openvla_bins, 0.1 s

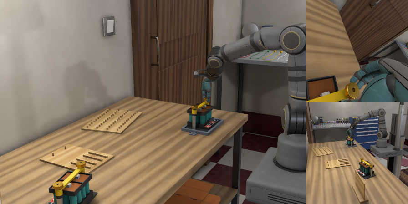R 223 -16 1580, 3 96 29, -7 -29 96, 30, tips 13 18 104, 21 60 106, 5 60 105. Base. Camera 573, -3 -95 -30

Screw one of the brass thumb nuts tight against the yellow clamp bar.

128 128 128 128 106 122 95 128 128 128 128 128 128 128 128 128 128 128 128
